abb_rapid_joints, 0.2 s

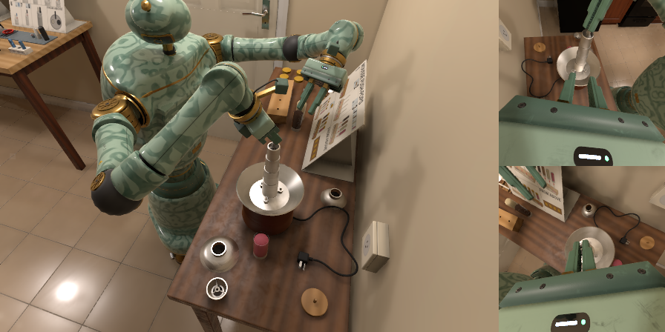R joints 114 44 -63 104 -113 104 -21, 541 -135 341, 34 45 -82, 79 -61 -1, 5. L joints 108 22 -61 71 -92 103 -76, 568 10 346, -13 -75 -64, -98 18 -1, 24. Torso joints 208. Base. Camera 721 -606 792, -31 59 -74, 88 47 0
T_ROB_R: MoveAbsJ [114.2,44.3,-63.1,103.9,-113.4,104.5,-20.9], vmax, fine, tool0;
T_ROB_R: g_MoveTo 4.5;
T_ROB_L: MoveAbsJ [108.0,21.9,-60.5,71.1,-92.1,102.7,-75.9], vmax, fine, tool0;
T_ROB_L: g_MoveTo 24.0;
Set_torso [208.3];
Set_base [0.0,0.0,0.0];

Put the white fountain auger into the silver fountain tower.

T_ROB_R: MoveAbsJ [113.5,44.7,-63.2,104.5,-113.5,104.0,-20.6], vmax, fine, tool0;
T_ROB_R: g_MoveTo 0.3;
Set_base [0.1,-0.1,0.0];
